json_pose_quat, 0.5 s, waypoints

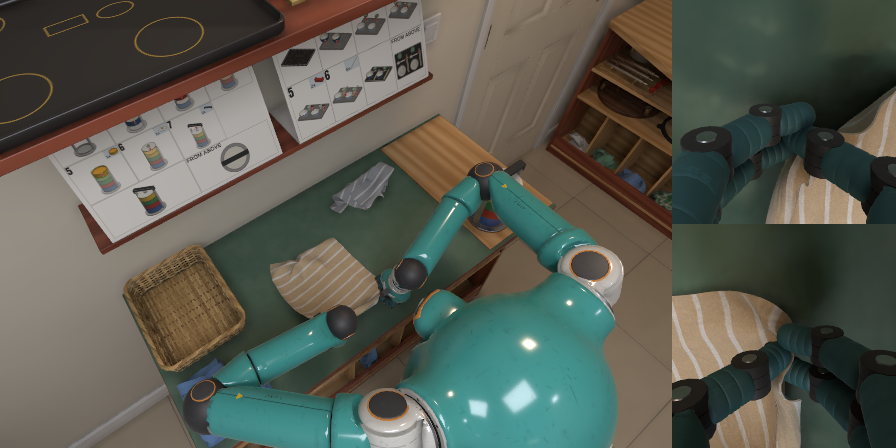R 337 -9 49, 30 1 -96, -95 -4 -30, 0, tips 0 -5 144, 12 4 145, -12 4 147. L 332 185 47, 30 2 -95, 95 5 30, 0, tips 0 8 142, 12 9 142, -12 -1 145. Base. Camera -31 357 1148, 48 -29 -83, -55 -84 -3
{"right": {"position": [0.337, -0.009, 0.049], "rotation": [0.107, -0.713, 0.685, -0.104], "gripper": 0.000, "thumb": [0.000, -0.005, 0.144], "index": [0.012, 0.004, 0.145], "middle": [-0.012, 0.004, 0.147]}, "left": {"position": [0.332, 0.185, 0.047], "rotation": [0.105, 0.679, 0.718, 0.112], "gripper": 0.000, "thumb": [0.000, 0.008, 0.142], "index": [0.012, 0.009, 0.142], "middle": [-0.012, -0.001, 0.145]}, "base": [0.000, 0.000, 0.000]}

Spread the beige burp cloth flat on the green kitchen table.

{"right": {"position": [0.317, -0.010, 0.029], "rotation": [0.095, -0.715, 0.687, -0.092], "thumb": [0.000, 0.023, 0.125], "index": [0.012, -0.016, 0.133], "middle": [-0.012, -0.021, 0.132]}, "left": {"position": [0.312, 0.184, 0.029], "rotation": [0.094, 0.680, 0.720, 0.102], "thumb": [0.000, -0.015, 0.128], "index": [0.012, 0.022, 0.133], "middle": [-0.012, 0.019, 0.133]}}
